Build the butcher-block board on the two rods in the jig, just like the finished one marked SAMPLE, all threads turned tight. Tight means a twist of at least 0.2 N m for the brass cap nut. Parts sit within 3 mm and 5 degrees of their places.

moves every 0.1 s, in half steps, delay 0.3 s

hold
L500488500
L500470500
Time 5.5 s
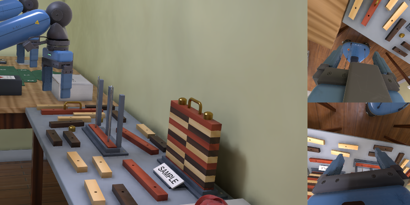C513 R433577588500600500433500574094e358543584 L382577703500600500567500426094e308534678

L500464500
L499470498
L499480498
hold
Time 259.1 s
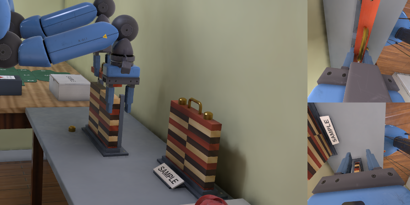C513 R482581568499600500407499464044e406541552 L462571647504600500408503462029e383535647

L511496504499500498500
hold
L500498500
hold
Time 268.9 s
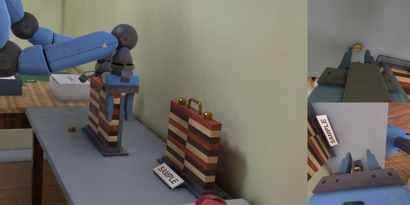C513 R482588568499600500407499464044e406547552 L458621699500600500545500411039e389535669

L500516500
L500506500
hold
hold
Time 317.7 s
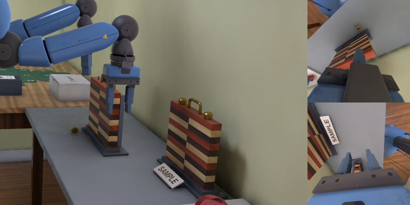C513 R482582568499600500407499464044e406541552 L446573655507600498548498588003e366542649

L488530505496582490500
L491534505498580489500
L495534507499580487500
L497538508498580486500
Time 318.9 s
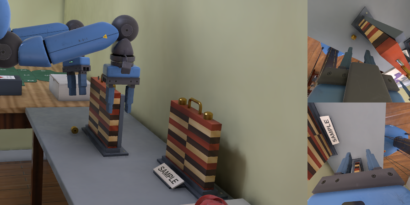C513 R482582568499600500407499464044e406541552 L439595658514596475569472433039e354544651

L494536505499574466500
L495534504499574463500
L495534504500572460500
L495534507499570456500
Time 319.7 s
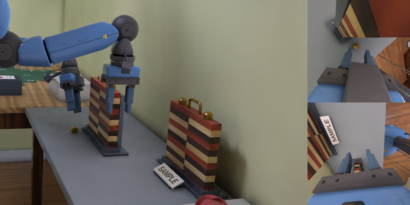C513 R482582568499600500407499464044e406541552 L437610660523585454460465415039e353544653

L497520503500542460500
L497514503500528473500
L498508501500516484500
L500504500501506492500
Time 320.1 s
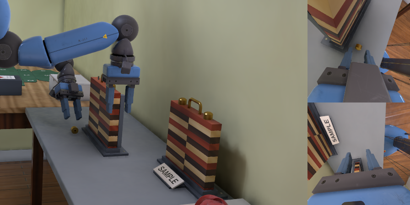C513 R482582568499600500407499464044e406541552 L437617662530574440416490447039e357543657

hold
L499500498500500500500
hold
hold
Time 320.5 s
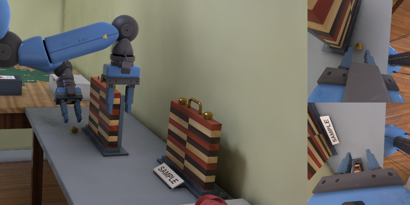C513 R482582568499600500407499464044e406541552 L436619662531571437410500456039e358543658

L502504496
L502510490
L505514485
L508518482
L507520481500502500500
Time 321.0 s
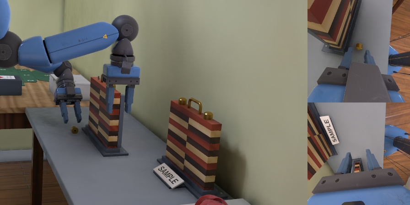C513 R482582568499600500407499464044e406541552 L437619661531571437410500456039e358543658

L505520482
L505514488
L503508492
hold
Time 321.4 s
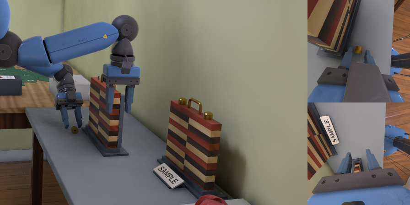C513 R482582568499600500407499464044e406541552 L438623657531571436410500457039e361542659

hold
hold
hold
hold
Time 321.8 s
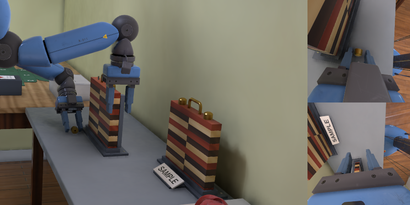C513 R482582568499600500407499464044e406541552 L439625655531571436410500457039e362542659

L500500500500500500461
hold
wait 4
L500498500504500502500
L502498499510500505500
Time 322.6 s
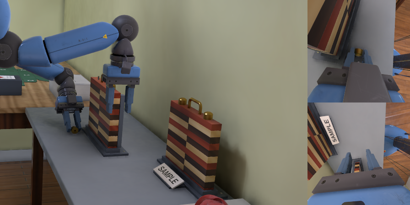C513 R482582568499600500407499464044e406541552 L439625656531571436410500457025e362542659

L500496497515500508500
L500494497522500510500
L499494496528500513500
L498492494530500513500
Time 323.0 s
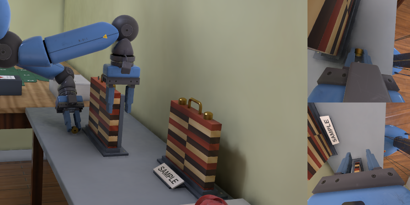C513 R482582568499600500407499464044e406541552 L439625655529575440410500457024e360543657

L496492493532500515500
L493496492532500515500
L493496492532500515500
L491498492532500515500
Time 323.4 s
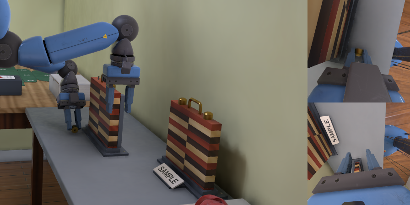C513 R482582568499600500407499464044e406541552 L439624654520588458410500457024e356544652

L491498492532500515500
L491500492532500515500
L492500494532500515500
L493502492532500515500
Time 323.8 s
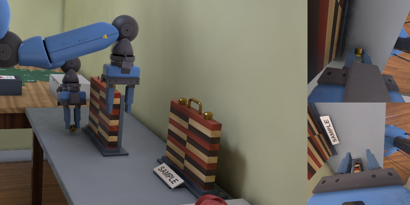C513 R482582568499600500407499464044e406541552 L437623653511597478410500457024e356544650

L493502492532500515500
L495502494532500515500
L498504494532500515500
L499506496530500516500
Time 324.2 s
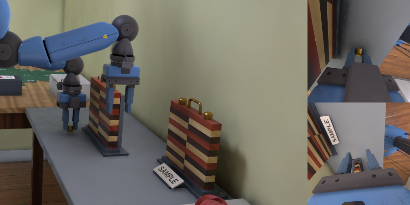C513 R482582568499600500407499464044e406541552 L435623651499600502410500456024e359543648

L500506497529500515500
L502504496528500513500
L502504496522500510500
L502502499517500507500
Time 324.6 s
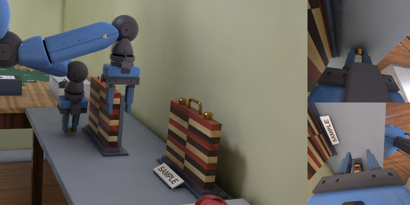C513 R482582568499600500407499464044e406541552 L435625650486595529410500456024e370540643

L500502500510500505500
hold
L497500500
hold
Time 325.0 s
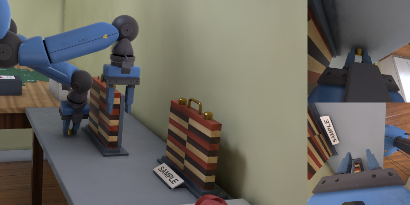C513 R482582568499600500407499464044e406541552 L435626650479588542410500456024e377537639

hold
hold
L500500500500500500518
hold
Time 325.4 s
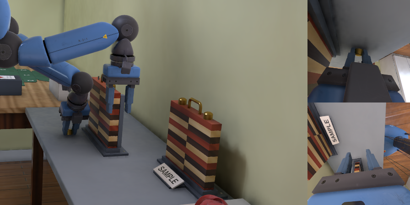C513 R482582568499600500407499464044e406541552 L435626650479588543410500456024e378537639

hold
hold
hold
hold
hold
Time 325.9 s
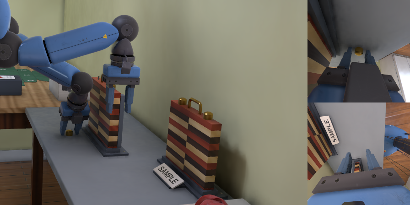C513 R482582568499600500407499464044e406541552 L435626650479587543410500456042e378537639

L500500500495500497500
L500502500486500493500
L500502500478500490500
L500502500472500487500
L499504498470500487500
L499504498468500485500
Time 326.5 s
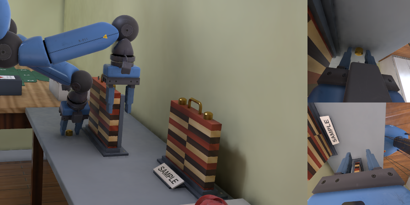C513 R482582568499600500407499464044e406541552 L435626649481590539410500456042e376538640

L502504499470500484500
L502504499472500487500
L502504499478500490500
L500502500485500492500
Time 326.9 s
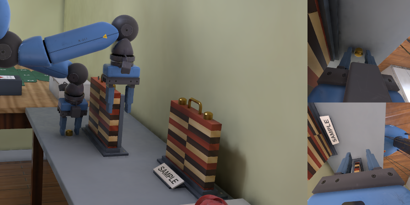C513 R482582568499600500407499464044e406541552 L435627649491598518410500456042e366542645

hold
hold
L499500498500500500500
hold
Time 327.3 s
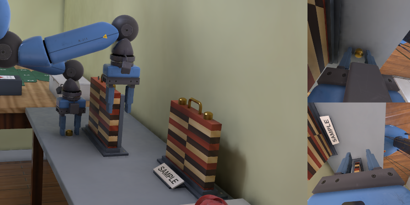C513 R482582568499600500407499464044e406541552 L435627649500600500410500456042e359543647

L500500500
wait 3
L499500498500512500500
L499500498500522500500
L499500498500520500500
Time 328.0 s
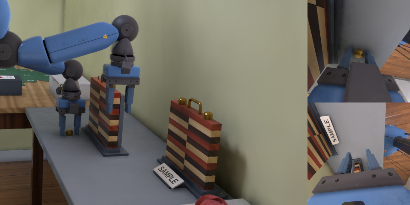C513 R482582568499600500407499464044e406541552 L435627649500600500410500456042e360543647

L499500498500516500500
hold
hold
hold
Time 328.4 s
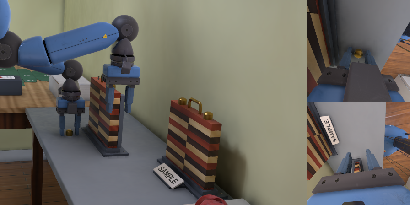C513 R482582568499600500407499464044e406541552 L435628649500600500405500470042e359543647

hold
hold
L498500501500500500460
L498500501500500500460
L500498500500500500460
L500498500500500500464
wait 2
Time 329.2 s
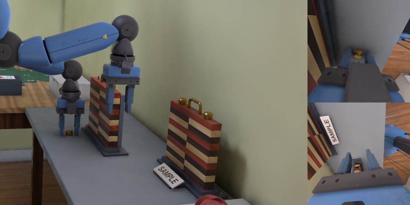C513 R482582568499600500407499464044e406541552 L435628649500600500404500471029e359543647

L500490500
L500476500
L500460500500498500500
L500444500500492500500
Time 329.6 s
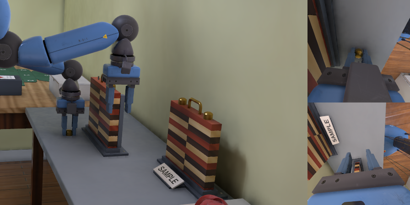C513 R482582568499600500407499464044e406541552 L435628649500600500404500471025e359543647

L503442500500474500500
L504454502500450500500
L505462503500434500500
L508466503500424500500
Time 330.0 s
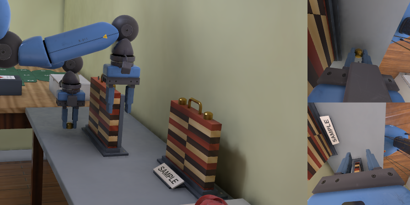C513 R482582568499600500407499464044e406541552 L435617649500600500406500466025e356544647

L508468503499420498500
L507468505499420498500
L507466505498420501500
L508464503498420501500
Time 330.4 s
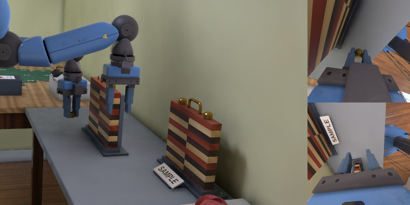C513 R482582568499600500407499464044e406541552 L436610649500600500430501428025e357544647

L508464503499420498500
L508464503499420498500
L508464503500420500500
L508462503500420500500
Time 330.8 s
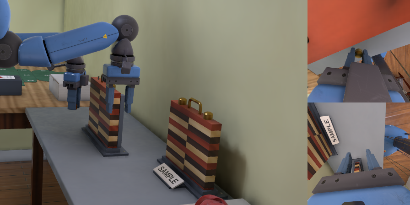C513 R482582568499600500407499464044e406541552 L438602650501600500484500401025e358544648

L505464503499418498500
L507466505499418498500
L508466503497420500500
L508464503497420500500
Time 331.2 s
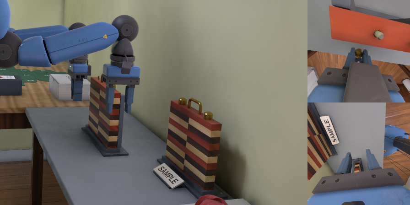C513 R482582568499600500407499464044e406541552 L440594651501600500545500410025e360543648

L507464505499420498500
L505466503499418498500
L505466503497418500500
L508464503497420500500
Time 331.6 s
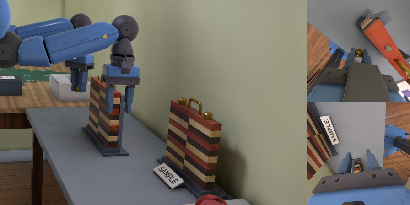C513 R482582568499600500407499464044e406541552 L442586652502600500592498460025e362543648

L512466505499420498500
L514470507499420498500
L518472505496420498500
L522474507496418498500
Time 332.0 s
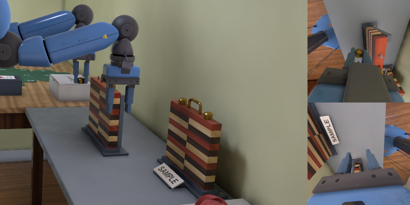C513 R482582568499600500407499464044e406541552 L443579653503600500599497514025e365542649

L526480509497420497500
L531482508497422497500
L529484506496428498500
L525486504497438500500
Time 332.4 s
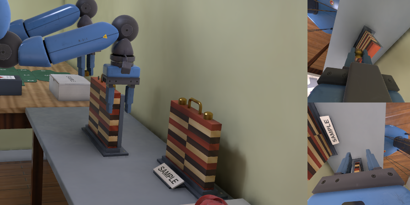C513 R482582568499600500407499464044e406541552 L447573654504600500572497569025e370541649

L520490504499454498500
L511492504499470498500
L504494502499484498500
hold
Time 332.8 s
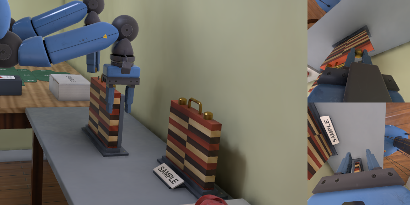C513 R482582568499600500407499464044e406541552 L454569656505600500526498597025e376538650

hold
L500500500
hold
hold
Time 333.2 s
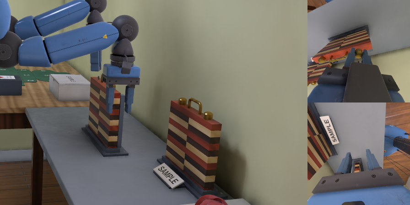C513 R482582568499600500407499464044e406541552 L455568657506600500512499599025e377538650

hold
L502500499500500503500
L504500499
L506502500500498503500
L506506500500498506500
L506506500500500506500
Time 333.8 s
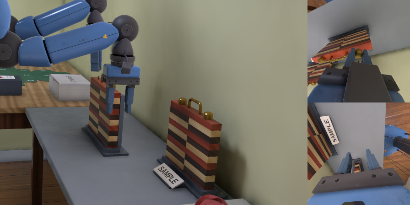C513 R482582568499600500407499464044e406541552 L456569656505600500512499599025e378537650

L506506500501500504500
L506508500500498503500
L503510500
L502510499
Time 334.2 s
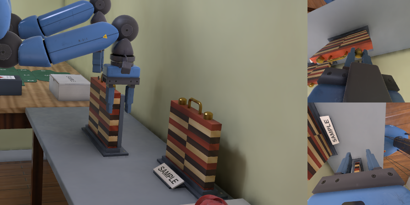C513 R482582568499600500407499464044e406541552 L457570657501600500511500599025e381536650

L500510500
L500510500
L500510500
L499508498
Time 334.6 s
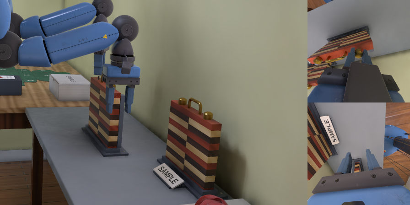C513 R482582568499600500407499464044e406541552 L458572656500600500510500599025e381536650

L499508498
L500508500501500502500
L498506501
L500504500
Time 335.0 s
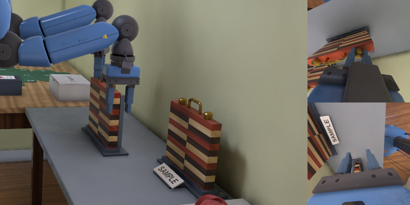C513 R482582568499600500407499464044e406541552 L458574656500600500510500599025e380536650

hold
L500500500
hold
hold
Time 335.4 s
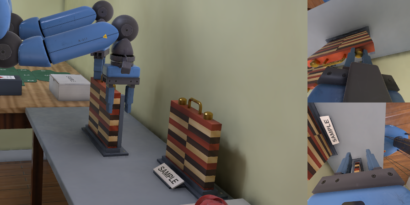C513 R482582568499600500407499464044e406541552 L458575657500600500510500599025e381536650

hold
hold
hold
L498500501500528500500
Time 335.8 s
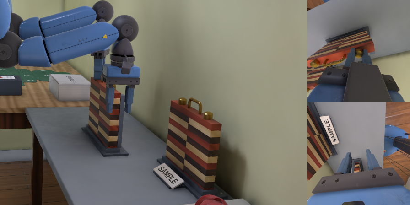C513 R482582568499600500407499464044e406541552 L458575657500600500510500599025e381536650

L498500501500560500500
L498500501500584500500
L497500500500600500500
L497500500500608500500
L500500500500608500500
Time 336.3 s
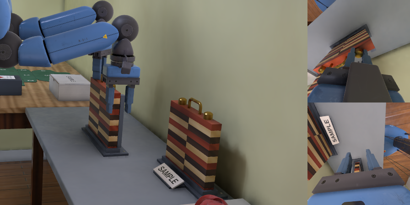C513 R482582568499600500407499464044e406541552 L458575656500600500548500588025e380536650

L500500500500608500500
L498500501500610500500
L497500500500610500500
L498500501500608500500
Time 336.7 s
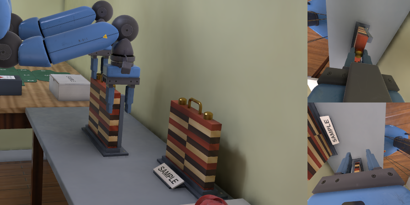C513 R482582568499600500407499464044e406541552 L458575656500600500594500534025e380536650

L498500501500608500500
L498500501500610500500
L498500501500610500500
L498500501500610500500
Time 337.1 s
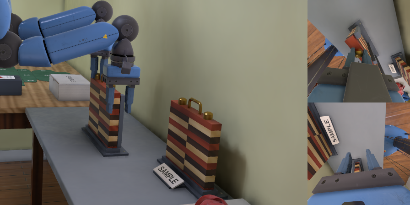C513 R482582568499600500407499464044e406541552 L458575656500600500583500444025e380536650

L498500501500608500500
L498500501500608500500
L498500501500610500500
L498502501500610500500
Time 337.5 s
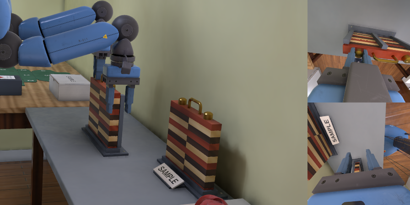C513 R482582568499600500407499464044e406541552 L458575656500600500524500403025e380536650

L498502501500610500500
L498502501500608500500
L498502501500608500500
L498502501500610500500
